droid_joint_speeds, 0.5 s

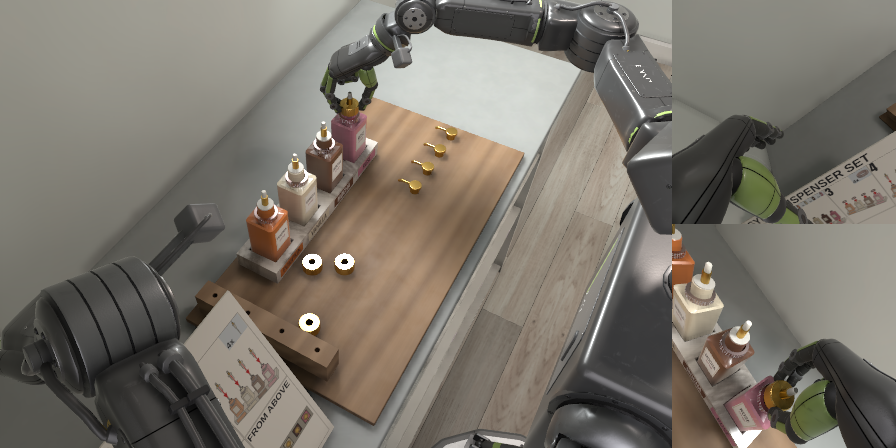R joints 91 58 -88 80 93 -56 -4, 593 -327 160, -1 0 -100, 90 43 -1, 27, tips 14 27 123, 24 68 125, 6 69 125, -10 41 58, -21 41 52. L joints -12 126 36 94 112 -70 25, 466 354 412, 0 0 -100, -100 0 0, 96, tips 15 12 123, 21 -106 124, 4 -106 125, -13 -107 122, -28 -104 102. Torso joints 438. Base. Camera 158 455 920, 32 -54 -78, -86 -51 -1

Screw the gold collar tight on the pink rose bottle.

[0.10, -0.19, -0.16, 0.32, -1.09, -0.64, 2.33, 0.87, 0.000, 0.000, 0.000, 0.000, 0.000, 0.000, 0.000, 0.000, 0.000, -0.001, 0.002, -0.002, 0.000, 0.000, 0.000, 0.00, 0.00, 0.00, 0.00, 0.00, 0.00, 0.00, 0.00, 0.000, 0.000, 0.000, 0.000, 0.000, 0.000, 0.000, 0.000, 0.000, 0.000, 0.000, 0.000, 0.000, 0.000, 0.000, 0.000, 0.000, 0.000, 0.000]
